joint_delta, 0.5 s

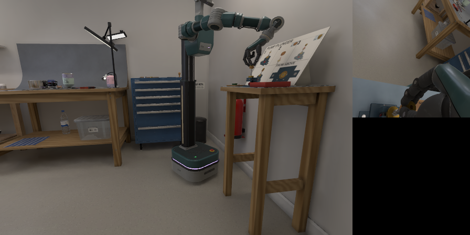R joints 88 8 -108 45 -79 113 0, 597 -104 990, 1 0 -100, -81 -59 0, 5, tips 18 37 124, 24 51 124, 7 63 126, -10 41 57, -21 41 52. Torso joints 780. Base. Camera 1121 -1038 884, -79 58 -20, 59 80 -2

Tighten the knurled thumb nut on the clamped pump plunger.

R458578616450691419998495t496514495i499498499m499487494r499501499l500501499 B500500500
